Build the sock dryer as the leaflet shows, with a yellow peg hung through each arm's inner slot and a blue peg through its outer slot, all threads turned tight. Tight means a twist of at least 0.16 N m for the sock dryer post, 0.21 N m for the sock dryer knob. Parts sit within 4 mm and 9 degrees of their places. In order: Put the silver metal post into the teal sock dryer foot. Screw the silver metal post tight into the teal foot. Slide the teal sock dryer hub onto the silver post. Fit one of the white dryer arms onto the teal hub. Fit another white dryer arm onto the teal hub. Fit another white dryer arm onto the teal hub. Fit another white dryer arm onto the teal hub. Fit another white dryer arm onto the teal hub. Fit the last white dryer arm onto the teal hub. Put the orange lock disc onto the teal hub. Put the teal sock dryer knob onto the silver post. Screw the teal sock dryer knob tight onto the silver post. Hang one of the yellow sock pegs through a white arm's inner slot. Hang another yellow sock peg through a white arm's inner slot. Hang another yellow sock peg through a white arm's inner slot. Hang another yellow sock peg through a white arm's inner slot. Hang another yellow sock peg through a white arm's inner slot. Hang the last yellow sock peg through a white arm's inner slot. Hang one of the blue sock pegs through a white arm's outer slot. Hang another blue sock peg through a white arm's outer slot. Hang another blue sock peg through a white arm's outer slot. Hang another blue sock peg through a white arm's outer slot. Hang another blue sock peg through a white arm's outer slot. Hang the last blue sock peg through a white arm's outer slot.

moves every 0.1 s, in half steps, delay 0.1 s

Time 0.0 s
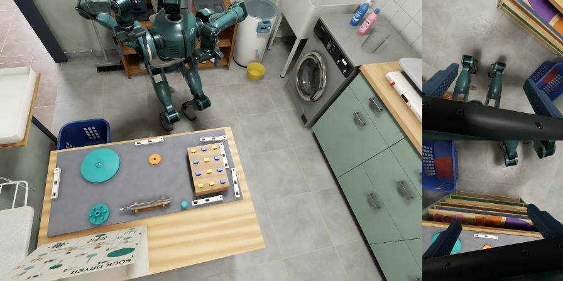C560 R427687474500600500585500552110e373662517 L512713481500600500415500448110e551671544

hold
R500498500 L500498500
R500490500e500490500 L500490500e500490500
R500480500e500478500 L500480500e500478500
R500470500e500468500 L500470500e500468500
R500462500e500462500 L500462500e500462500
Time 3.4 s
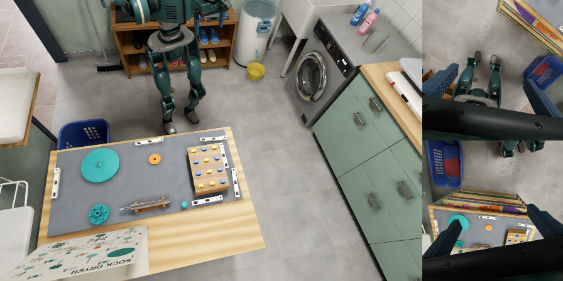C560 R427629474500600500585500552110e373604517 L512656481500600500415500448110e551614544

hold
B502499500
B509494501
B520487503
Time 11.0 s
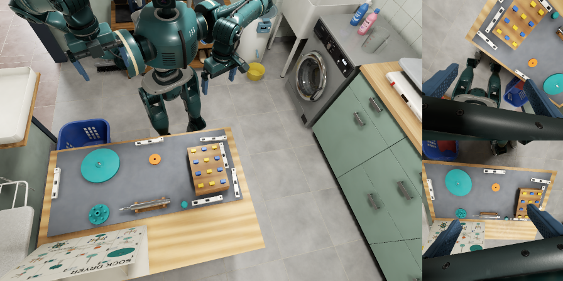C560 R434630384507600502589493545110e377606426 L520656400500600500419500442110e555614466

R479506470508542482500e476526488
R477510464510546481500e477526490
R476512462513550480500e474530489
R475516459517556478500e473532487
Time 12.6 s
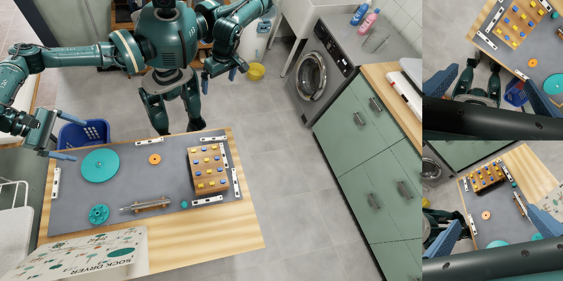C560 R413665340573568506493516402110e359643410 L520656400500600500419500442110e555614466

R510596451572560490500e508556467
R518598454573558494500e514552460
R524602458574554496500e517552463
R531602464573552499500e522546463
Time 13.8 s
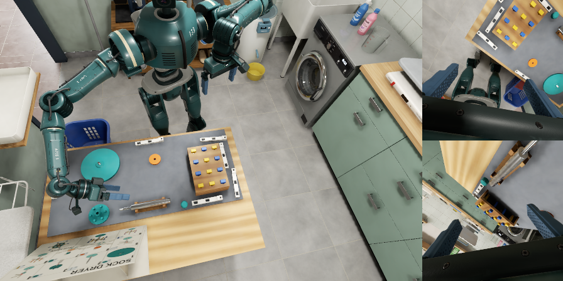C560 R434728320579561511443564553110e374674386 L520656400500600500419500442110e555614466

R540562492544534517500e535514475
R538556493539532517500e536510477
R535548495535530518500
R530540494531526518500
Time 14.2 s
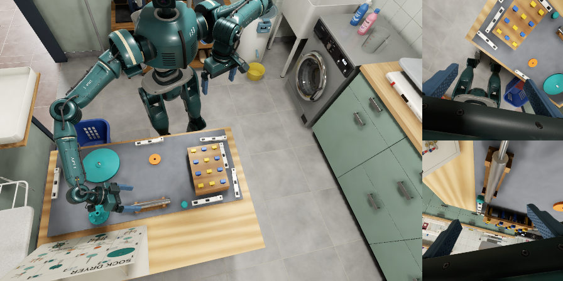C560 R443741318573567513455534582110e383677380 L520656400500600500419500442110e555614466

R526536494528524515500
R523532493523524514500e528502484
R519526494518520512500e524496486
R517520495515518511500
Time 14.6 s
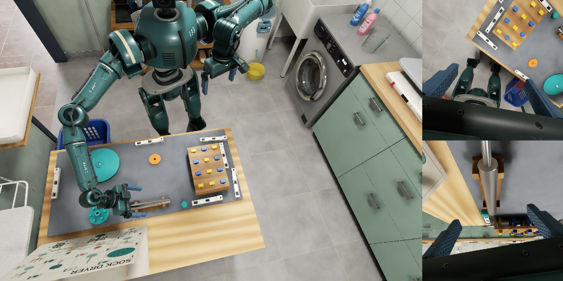C560 R449749317567573513468512594110e390679376 L520656400500600500419500442110e555614466

R514516497513514510500
R511514495509512507500
R507510497507510506500
R504508498504506505500
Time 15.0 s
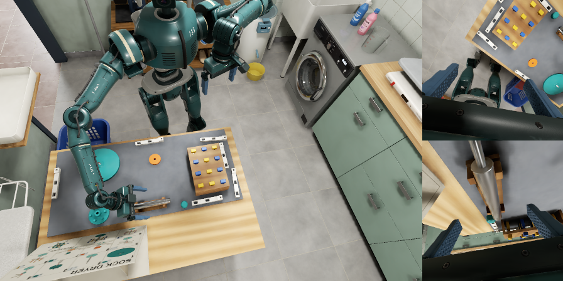C560 R452752316564576513478502598110e394679374 L520656400500600500419500442110e555614466

hold
hold
R500500500500500500460
R500500500500500500460
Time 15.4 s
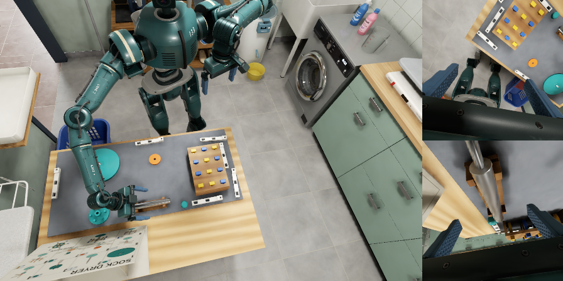C560 R452753316563577513480500598109e395679374 L520656400500600500419500442110e555614466

R500500500500500500460
R502500499500500500460
R502500499500500500460
R500500500500500500467
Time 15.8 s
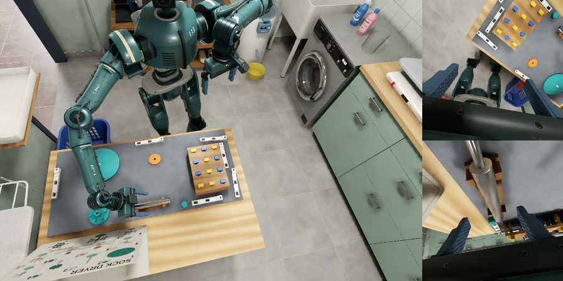C560 R452753316563577513480500598074e395679374 L520656400500600500419500442110e555614466

hold
hold
hold
hold
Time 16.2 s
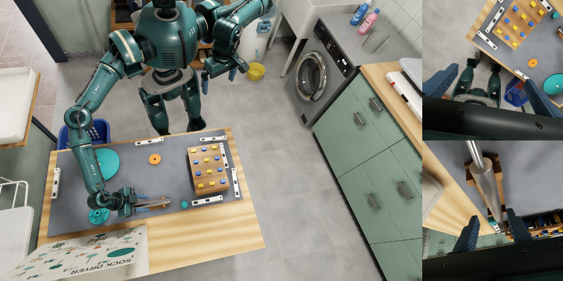C560 R452753316563577512480500598045e395679374 L520656400500600500419500442110e555614466

hold
R501508502
R500520504
R500532506
R502536504500498500500
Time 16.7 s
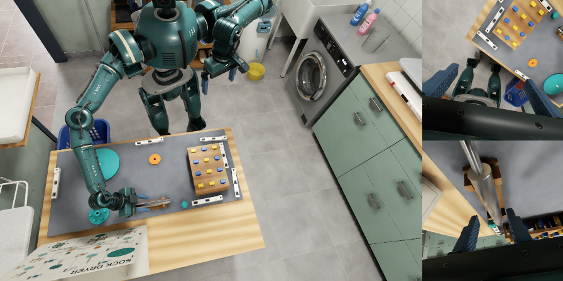C560 R452756317563577513480500598045e396680374 L520656400500600500419500442110e555614466

R501534502
R501526502
R500516500
R502506499
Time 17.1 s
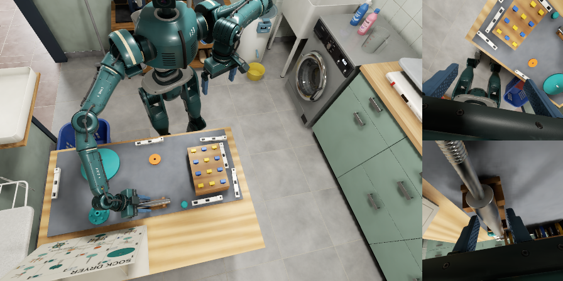C560 R452763317563577513479500598045e399684374 L520656400500600500419500442110e555614466

R500502500
R498502501500500500460
R498502501500500500460
R499500498500502500460
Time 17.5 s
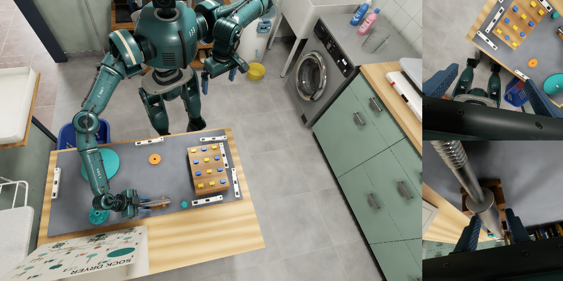C560 R452763317563577513479500598038e399685374 L520656400500600500419500442110e555614466

R499498498500502500466
R500498500
hold
hold
hold
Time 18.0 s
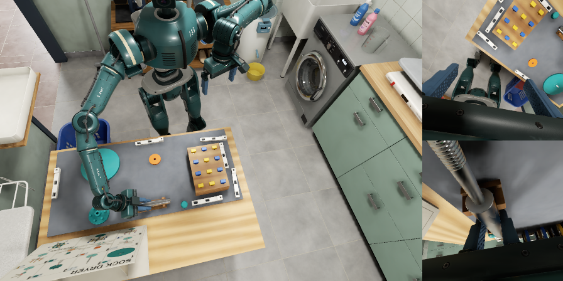C560 R452763317563577513480500598024e399685374 L520656400500600500419500442110e555614466

hold
R498476501500496500500 L515500511
R495452504496492500500 L533500523
R486444512486478497500 L553500539
R476446521475462493500 L566500551
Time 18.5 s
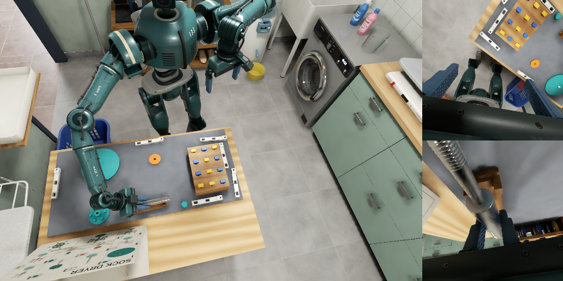C560 R451757318562577514475503597024e396682374 L525656404500600500419500442110e558614469

R464452528466448490500 L573500552e551504561
R455460533459436491500 L576500554e547504563
R452466537456430488500 L574498554e546510561
R452470537455428486500 L574498554e542514561
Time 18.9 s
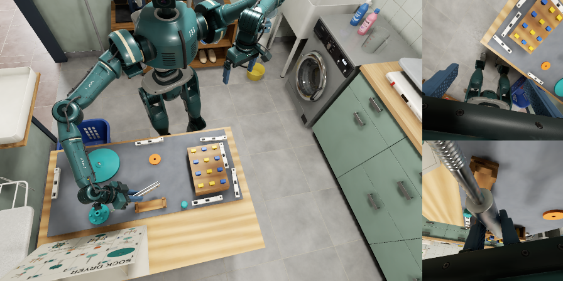C560 R443747324561577520438530573024e386676378 L541656416500600500419500442110e570615482

R450474537455428484500 L573500552e537518560
R450474537456428481500 L573500552e535520559
R450476537458426480500 L574500554e530522559
R450478537459426478500 L574500554e528524558
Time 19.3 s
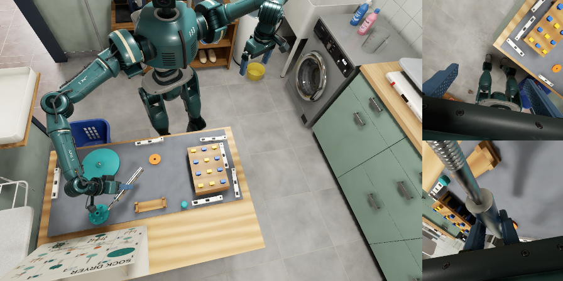C560 R432741332558577527418556516024e377672384 L558656427500600500419500442110e579619496

R450480537460426475500 L576500554e523524557
R450480537458428472500 L573500552
R450482537460428471500 L573500552
R450484537461428468500 L570500551
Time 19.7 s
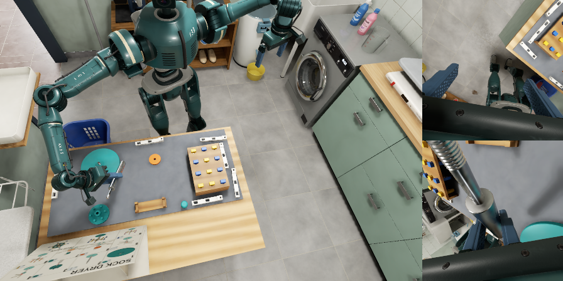C560 R420737341555576535440565454024e370670389 L574656439500600500419500442110e584625509

R452484537462430466500 L557500539e505510539
R452484537462430464500 L539500527e496496532
R450486537463430461500 L519500514e496494517
R450488537464432459500
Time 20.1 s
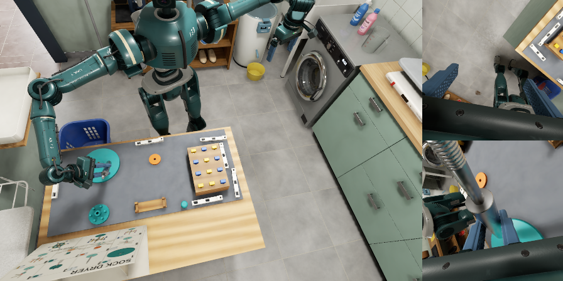C560 R410733349554572543493555417024e366667394 L585656448500600500419500442110e586628518

R452492537465432456500 L500500500
R452494537464434454500
R455496533466440458500
R460500529470448463500
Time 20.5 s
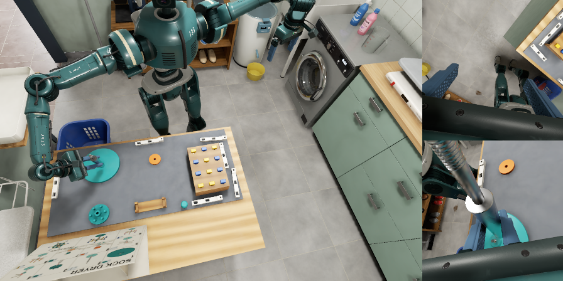C560 R399731357554567552550524417024e363665397 L586656448500600500419500442110e586628518

R472502522480462471500
R482504514486476482500
R491502506492488490500
hold
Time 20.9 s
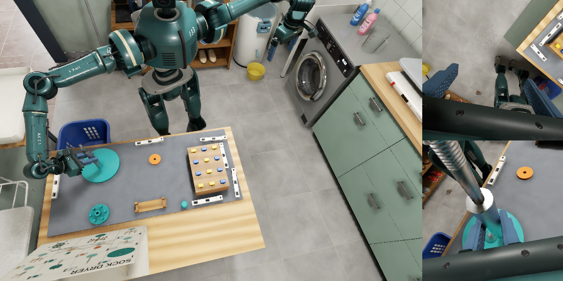C560 R393732361553564556572501431024e362664399 L586656448500600500419500442110e586628518

hold
R500500500
R498500505
R495500509
R493500509
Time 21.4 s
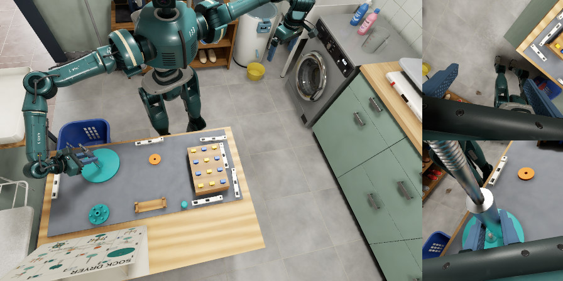C560 R393732362553564556573500431024e362664399 L586656448500600500419500442110e586628518

R493502509
R493502509501500502500
R495500509
R495500509e492500507
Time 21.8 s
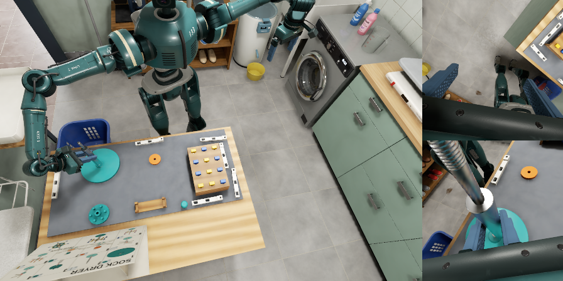C560 R391732364552565556573501431024e361663401 L586656448500600500419500442110e586628518

R493500509e492500512
R492500507e493500509
R493502509
R493502509
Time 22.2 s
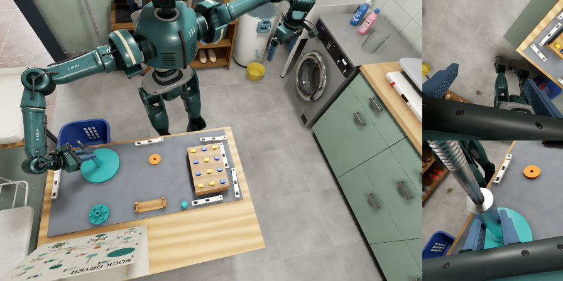C560 R390733366552565556573501431024e359663402 L586656448500600500419500442110e586628518

R494502507498500501500
R497506503
R500510500
R502512499
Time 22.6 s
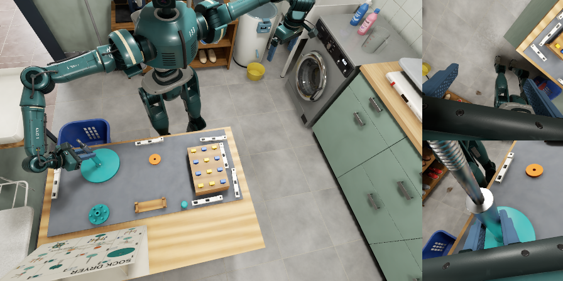C560 R389734367552565555573500431024e359663404 L586656448500600500419500442110e586628518

R500510500
R500510500
R500510500
hold
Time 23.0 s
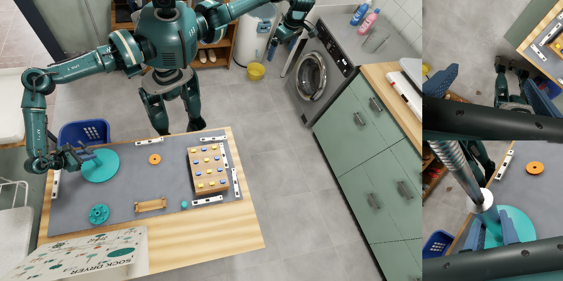C560 R389737367552565555573500431024e359663402 L586656448500600500419500442110e586628518

R500500500
hold
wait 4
R500500500500500500524
hold
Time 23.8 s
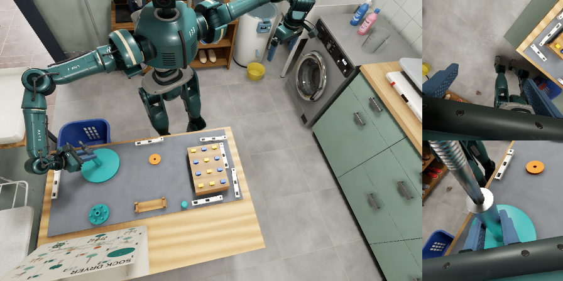C560 R389737367552565555573501431024e360663402 L586656448500600500419500442110e586628518

hold
hold
hold
R500494500497500503500
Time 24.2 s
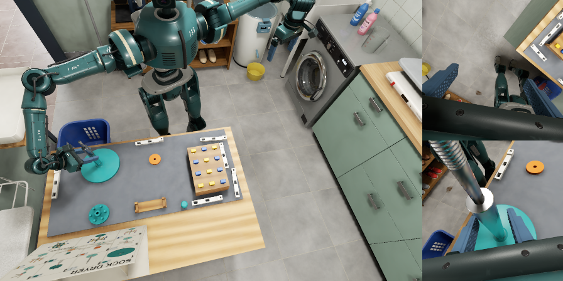C560 R389737367552565555573501431048e360663402 L586656448500600500419500442110e586628518

R498486501492500507500
R497476499486496512500
R497466499478492520500
R496462500469482525500
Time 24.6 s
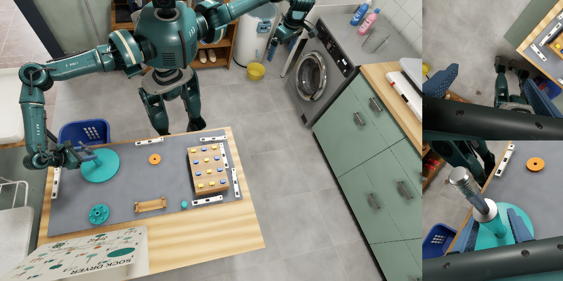C560 R388733367545573551574500433048e357661406 L586656448500600500419500442110e586628518

R494462500464470529500
R495468498461464527500
R494478496458460524500
R494488496456456520500
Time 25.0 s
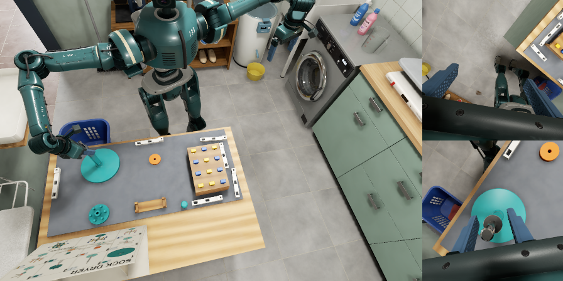C560 R387725366519592533588500452048e353656416 L586656448500600500419500442110e586628518

R496496495459454517500e489490541
R498500496463456511500
R498502496470458506500
R499502498482462503500
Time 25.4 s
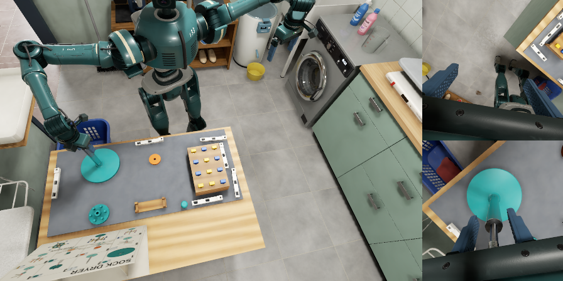C560 R387724365501600507599500485048e350653425 L586656448500600500419500442110e586628518

R500500500491468499500
R500500500496480500500
hold
hold
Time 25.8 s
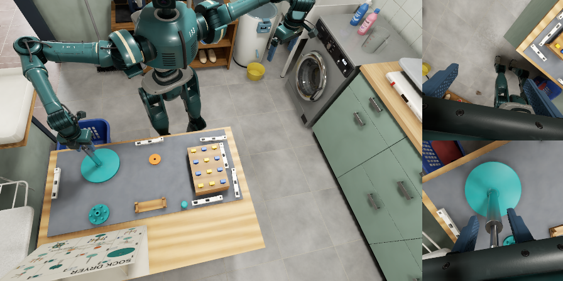C560 R387724365500600500600500506048e350652429 L586656448500600500419500442110e586628518

R501500497502500499500
R503500497502500499460
R501502497502500499460
R500500500500500500460
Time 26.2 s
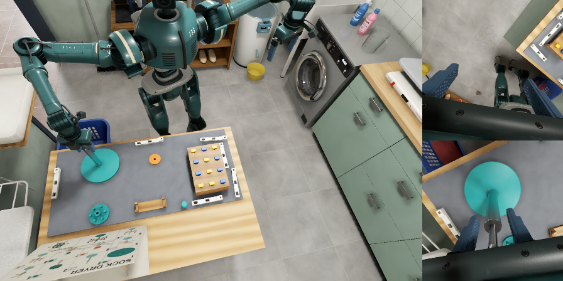C560 R387724365500600500600500506041e350652428 L586656448500600500419500442110e585628518

R500500500500500500463
hold
hold
R500500500500502500500
R500500500500516500500
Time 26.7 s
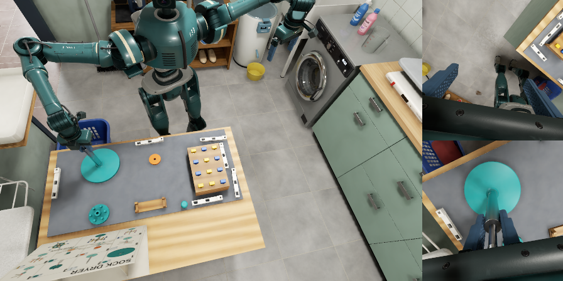C560 R387724365500600501600500506024e350652428 L586656448500600500419500442110e586628518

R500500500500530500500e498506501
R500500500500534500500
R500500500500534500500
R500500500500536500500
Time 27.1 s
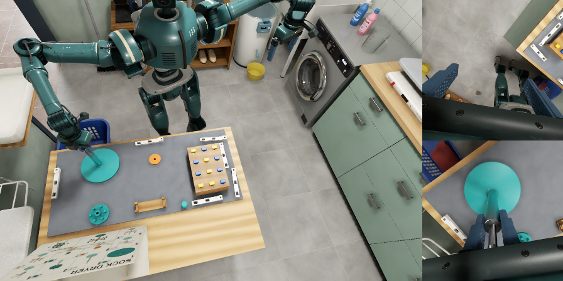C560 R387724365500600500599500487024e350653428 L586656448500600500419500442110e586628518

R500500500500540500500
R500500500500564500500
R500500500500592500500e500504500
R500500500503604501500
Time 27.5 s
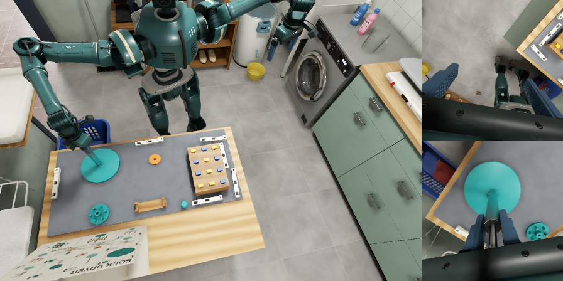C560 R387724365500600500588500452024e350652428 L586656448500600500419500442110e586628518

R500500500503606501500
R500500500500606500500
R498500501500600500500e502496499
R500500500503576501500
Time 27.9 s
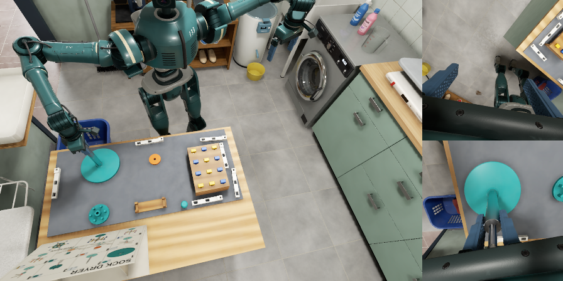C560 R387724365500600500526500404024e350651428 L586656448500600500419500442110e586628518

R500500500502550499500
R498500501502538499500
R500500500502534499500e499506498
R498500501502534499500
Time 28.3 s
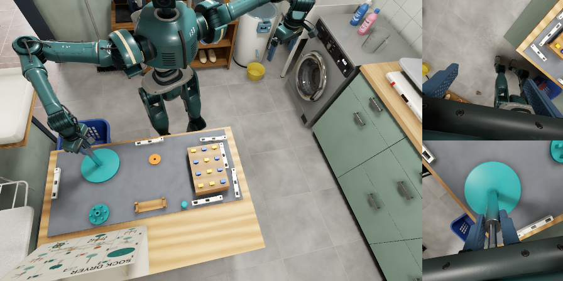C560 R387724365500600500481500402024e350651428 L586656448500600500419500442110e586628518

R498500501502540499500
R500500500502566499500
R500500500502588499500
R500500500502572499500e501500497
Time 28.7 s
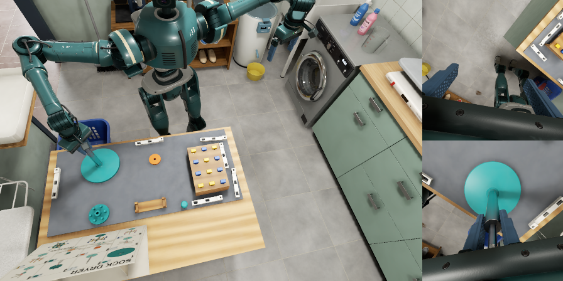C560 R387724365500600500447500415024e350651428 L586656448500600500419500442110e586628518

R500500500502548499500
R498500501502538499500
R499500503502536499500
R501500502502534499500
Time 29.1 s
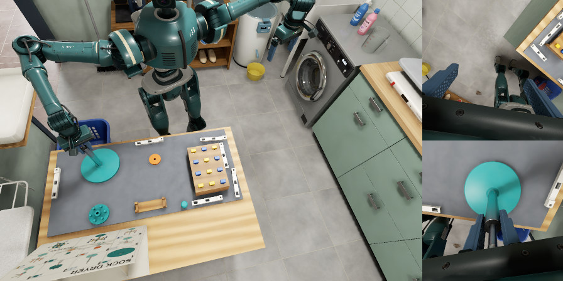C560 R387724365500600500416500446024e350650428 L586656448500600500419500442110e586628518

R500500500502540499500
R500500500502564499500e499504498
R501500502502592499500
R501500502502604499500
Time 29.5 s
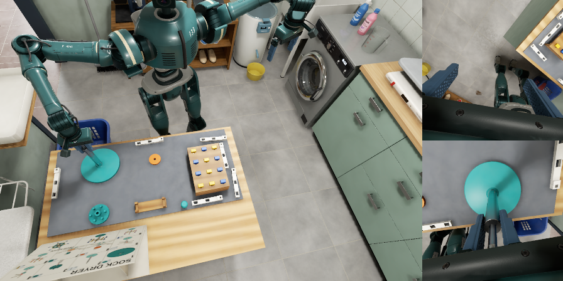C560 R387724365500600500402500480024e350650428 L586656448500600500419500442110e586628518

R501500502502606499500e501500497
R501500502502606499500
R500500500502606499500
R501500502502606499500e501498497
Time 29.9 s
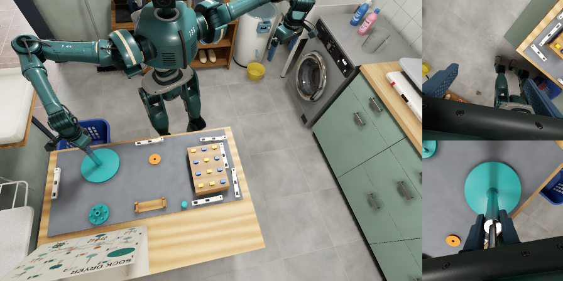C560 R387724365500600500418500557024e351649428 L586656448500600500419500442110e586628518

R500500500500482500500
hold
hold
hold
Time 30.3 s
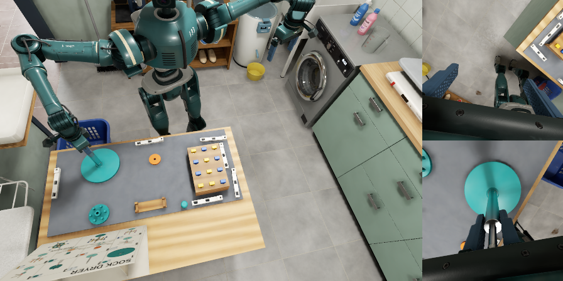C560 R387725365500600500426500567024e351649427 L586656448500600500419500442110e586628518

hold
R500500500500538500500
R500500500500576500500
R500500500500588500500
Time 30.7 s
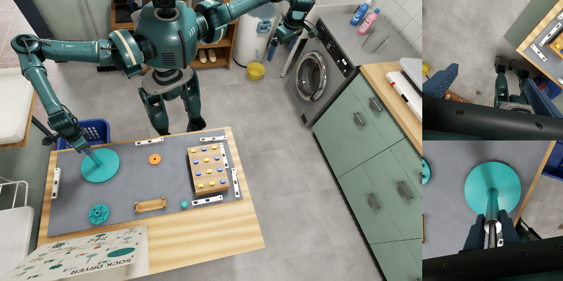C560 R387725365500600500440500580024e351648427 L586656448500600500419500442110e586628518

R500500500500588500500e500500500
R500500500500588500500
R500500500500590500500
R500500500500590500500e500498500
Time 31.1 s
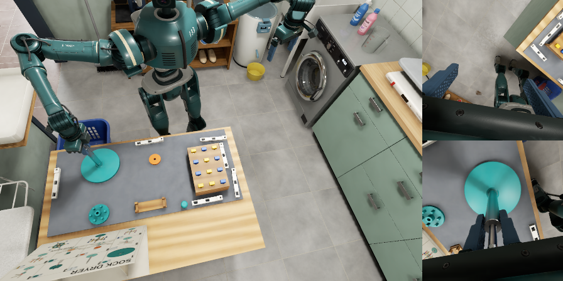C560 R387725365499600500504500600024e351648427 L586656448500600500419500442110e586628518

R500500500500582500500
R500500500500550500500
R500500500500518500500
hold
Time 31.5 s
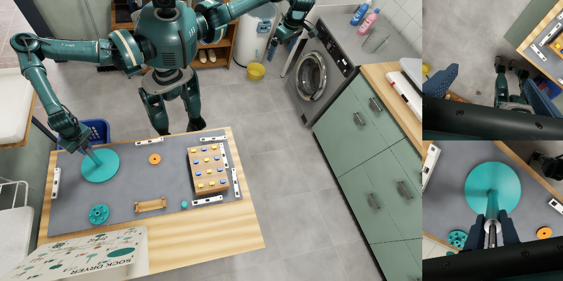C560 R387725365500600500550500587024e351647427 L586656448500600500419500442110e586628518

hold
R500500500500500500510
hold
hold
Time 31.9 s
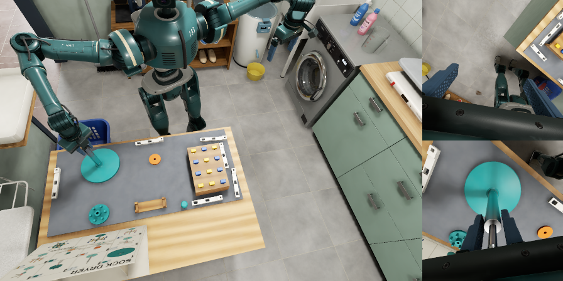C560 R387725365500600500551500586033e351647427 L586656448500600500419500442110e586628518

hold
R500500500500492500500
R500500500500456500500
R500500500500418500500e498508501
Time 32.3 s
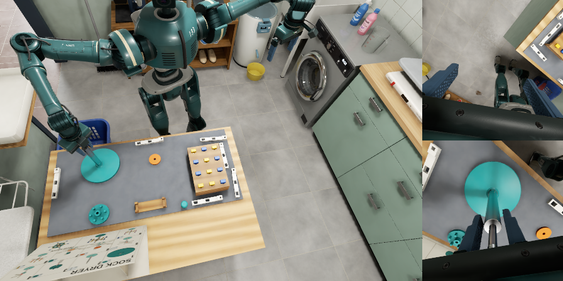C560 R387725365500600500544500590034e351647427 L586656448500600500419500442110e586628518

R500500500500402500500
R500500500500398500500
R500500500500398500500
R500500500500398500500e497510503
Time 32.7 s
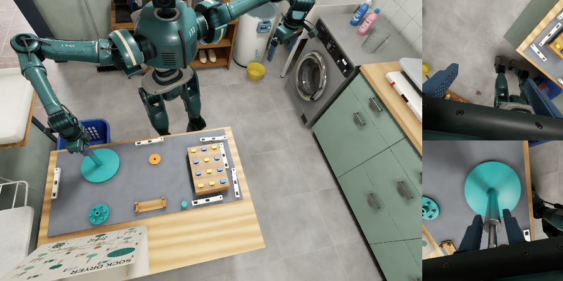C560 R387725365500600500472500596034e351648427 L586656448500600500419500442110e586628518

R500500500500398500500
R500500500500398500500
R500500500500398500500
R500500500500398500500e497508503
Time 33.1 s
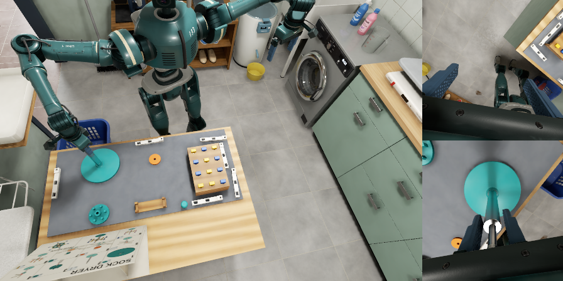C560 R387725365500600500412500548034e351649427 L586656448500600500419500442110e586628518

R500500500500400500500
R500500500500398500500
R500500500500398500500
R500500500500398500500e499504503
